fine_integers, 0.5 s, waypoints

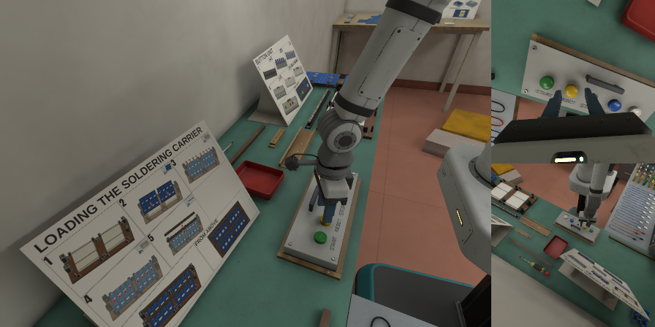R 445 144 876, 0 0 -100, 33 -94 0, 44. Base. Camera 451 613 1370, 30 -73 -61, -94 -33 -6
44523,14418,87646,30948,5222,58,4414,0,0,0

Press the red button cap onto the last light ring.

52372,8229,90479,30724,6567,93,4414,-32,1,0
